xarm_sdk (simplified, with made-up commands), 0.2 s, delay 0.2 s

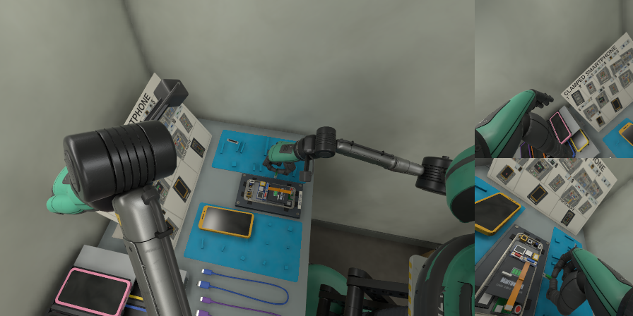R 415 -317 884, -1 -1 -100, 100 -6 -1, 0, tips 18 37 106, 19 53 108, 7 45 64, -10 41 58, -22 41 53. L 603 40 1253, 0 0 -100, -100 0 0, 96, tips 15 12 123, 21 -106 124, 4 -106 125, -13 -107 122, -28 -104 102. Base. Camera 377 127 1617, 20 -51 -84, -94 -35 -1
right.set_servo_cartesian([415.3, -317.0, 884.1, -179.5, 0.5, 86.6])
right.set_gripper_position(0)
right.move_thumb(17.9, 37.2, 106.1)
right.move_index(19.4, 52.5, 108.0)
right.move_middle(6.7, 44.5, 64.4)
right.move_ring(-10.3, 41.4, 57.9)
right.move_little(-21.7, 40.9, 52.6)
left.set_servo_cartesian([603.2, 39.5, 1253.3, 179.8, 0.0, -90.0])
left.set_gripper_position(850)
left.move_thumb(15.1, 12.0, 123.1)
left.move_index(21.1, -105.7, 124.2)
left.move_middle(4.0, -106.2, 125.3)
left.move_ring(-12.5, -106.9, 121.5)
left.move_little(-28.1, -104.4, 102.2)
base.move(0.0, 0.0, 0.0)

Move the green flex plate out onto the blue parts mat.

right.set_servo_cartesian([430.8, -334.7, 860.0, -180.1, -0.4, 86.6])
right.move_thumb(18.4, 40.4, 104.6)
right.move_index(20.0, 48.9, 105.9)
right.move_middle(6.7, 44.1, 64.9)
right.move_ring(-10.6, 41.7, 57.7)
right.move_little(-21.2, 40.9, 52.5)
left.set_servo_cartesian([603.2, 39.7, 1253.3, 179.8, 0.0, -90.0])
base.move(0.0, 0.1, 0.0)
